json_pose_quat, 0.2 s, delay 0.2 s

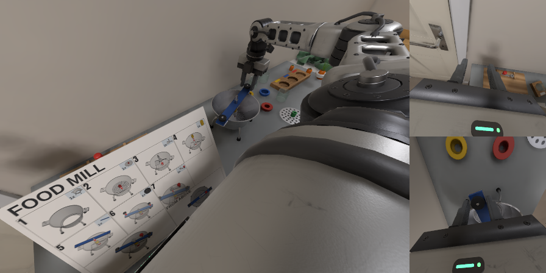R 364 -607 143, 0 0 -100, -100 -6 0, 38. L 493 280 328, 80 -17 -58, -21 -98 1, 46. Base. Head -46 52. Camera 92 -54 525, 43 -44 -79, -72 -70 0
{"right": {"position": [0.364, -0.607, 0.143], "rotation": [0.000, -0.729, 0.685, 0.000], "gripper": 0.038}, "left": {"position": [0.493, 0.280, 0.328], "rotation": [0.051, 0.883, -0.091, 0.457], "gripper": 0.046}, "base": [0.000, 0.000, 0.000], "head": [-0.801, 0.909]}

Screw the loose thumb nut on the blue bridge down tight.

{"right": {"position": [0.364, -0.608, 0.143], "rotation": [0.000, -0.949, 0.314, 0.000]}, "head": [-0.799, 0.908]}
